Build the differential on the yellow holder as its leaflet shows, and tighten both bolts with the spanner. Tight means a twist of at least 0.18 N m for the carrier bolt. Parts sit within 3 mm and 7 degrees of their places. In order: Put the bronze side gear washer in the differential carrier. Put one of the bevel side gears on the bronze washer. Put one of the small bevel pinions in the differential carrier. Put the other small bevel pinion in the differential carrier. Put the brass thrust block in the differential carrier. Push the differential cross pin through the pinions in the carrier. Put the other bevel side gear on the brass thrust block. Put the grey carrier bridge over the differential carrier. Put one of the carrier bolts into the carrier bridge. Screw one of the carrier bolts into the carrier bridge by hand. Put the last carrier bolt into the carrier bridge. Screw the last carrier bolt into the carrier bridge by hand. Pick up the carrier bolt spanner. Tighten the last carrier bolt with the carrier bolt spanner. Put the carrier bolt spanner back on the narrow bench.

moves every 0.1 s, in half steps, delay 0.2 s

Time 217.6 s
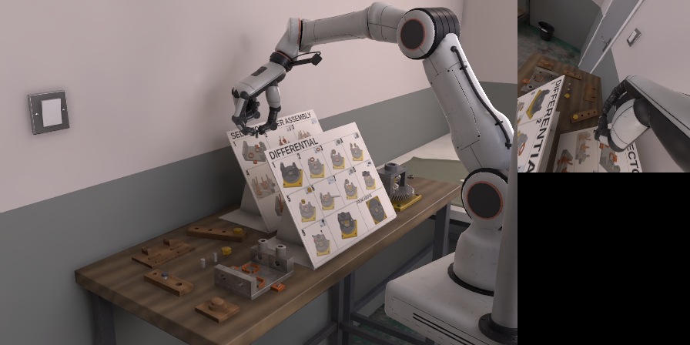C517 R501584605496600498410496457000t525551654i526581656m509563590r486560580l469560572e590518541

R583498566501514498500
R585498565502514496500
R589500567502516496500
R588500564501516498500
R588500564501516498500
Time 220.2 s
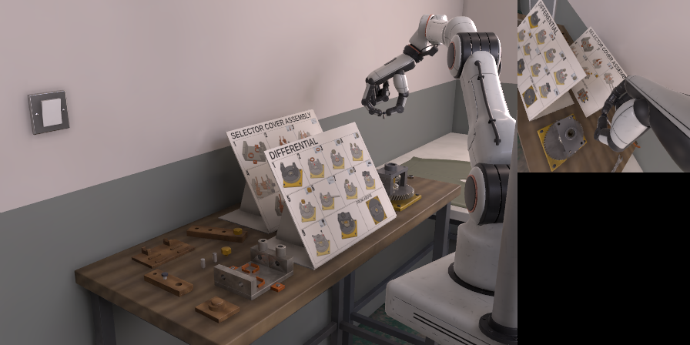C517 R595585665500600499401500512000t526551654i526581656m509564589r486561579l469560572e621532564

hold
hold
R501498498
R521508507502504501500
R555524521502508501500
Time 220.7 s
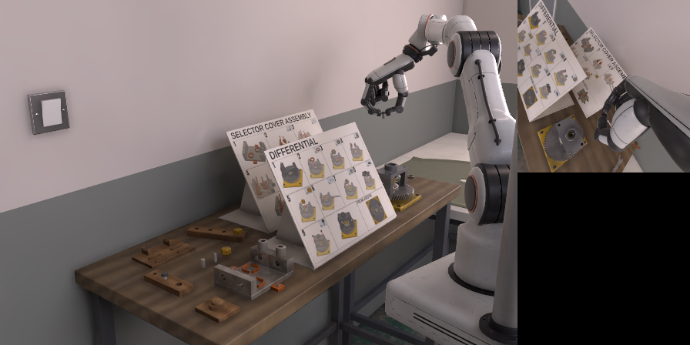C517 R595585664500600499401500512000t526551654i526581656m509564589r486561579l469560572e621531563

R567550532500508500500
R544578536
R516594534500502500500
R503594529
R499580522
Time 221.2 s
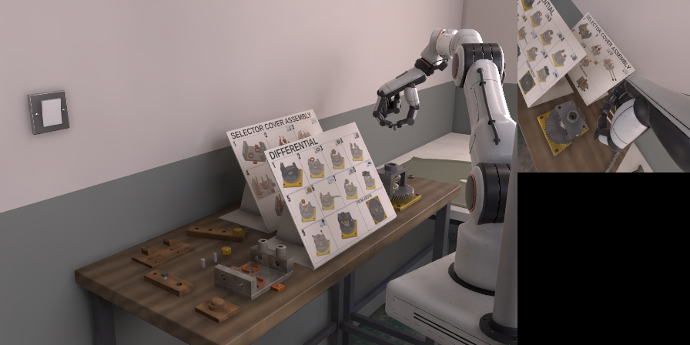C517 R606601673499600499401500517000t526551654i526581656m509564589r486561579l469560572e626541571

R497552514
R499526506
R500508500
hold
R498496499503500499500
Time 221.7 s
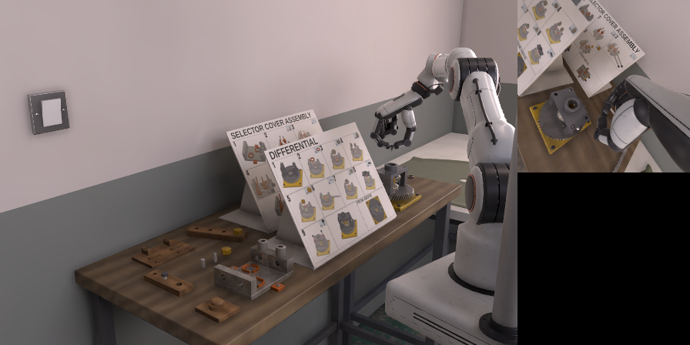C517 R606615677500600499402500517000t526551654i526581656m509564589r486561579l469560572e627547574

hold
R497498496
hold
hold
hold
